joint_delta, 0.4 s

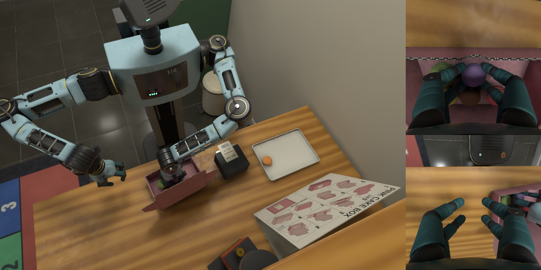R joints 119 89 -120 134 96 -84 -46, 340 -289 941, 0 14 -99, 0 99 14, 29, tips 18 -23 131, 19 23 132, -19 23 131, -19 -23 132. L joints 85 -1 -108 86 86 -72 6, 381 -80 811, 0 1 -100, -13 99 1, 25, tips 19 21 130, 19 -20 131, -19 -20 130, -19 21 131. Torso joints 673. Base. Camera 701 -85 1795, -42 18 -89, 37 93 2

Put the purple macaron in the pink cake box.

R500500500501500499500499i500500500m500500500r500500500 L500500501499500499500499t500500501i500500500m500500500r500499500 B500500500
